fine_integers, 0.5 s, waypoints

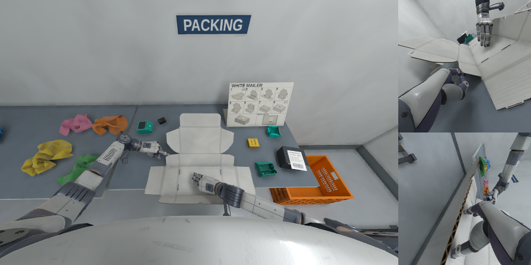R 349 -31 815, 59 3 -80, 3 100 6, 96, tips 14 -11 122, 21 97 127, 4 107 125, -12 106 122, -28 104 102. L 495 236 821, 0 -30 -95, -10 95 -30, 0, tips 33 -78 94, 28 -110 122, 5 -40 64, -10 -38 59, -22 -37 54. Base. Head 0 53. Camera 123 0 1556, 60 0 -80, 0 -100 0
34934,-3144,81529,647,25038,561,9600,1441,-1057,12204,2085,9711,12671,390,10681,12523,-1240,10649,12180,-2819,10403,10200,49502,23583,82069,1529,-30851,4691,0,3295,-7825,9400,2819,-10963,12164,541,-4026,6387,-988,-3785,5893,-2217,-3703,5426,0,0,0,-25,9243

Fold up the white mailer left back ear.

34883,-3534,80868,583,25113,329,9563,1754,-849,12235,2509,10112,12572,383,10687,12518,-1236,10666,12175,-2812,10408,10196,42215,21440,85263,4122,-29536,4530,0,3300,-7813,9410,2966,-11027,12081,540,-4028,6379,-991,-3716,5895,-2203,-3704,5419,3,-1,-3,-54,9242
